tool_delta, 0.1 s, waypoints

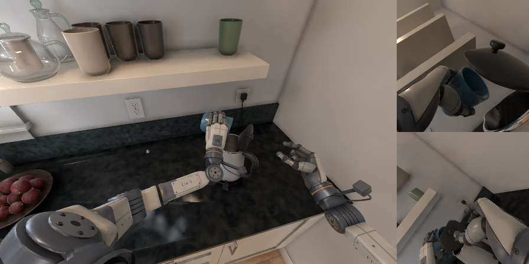R 288 398 366, -76 -8 64, 65 -3 76, 26, tips 15 18 124, 15 75 125, 6 44 74, -10 40 66, -22 39 59. L 85 421 519, 2 32 95, -18 93 -31, 83, tips 15 0 124, 21 -100 126, 4 -96 126, -12 -97 122, -27 -95 107. Camera 707, 0 66 75, 100 0 0

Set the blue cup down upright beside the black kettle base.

R500500500500499500499t501501500m500500500r500500500l500500498 L493504501496507484485t499472499i500508502m499509499r500504500l500500501
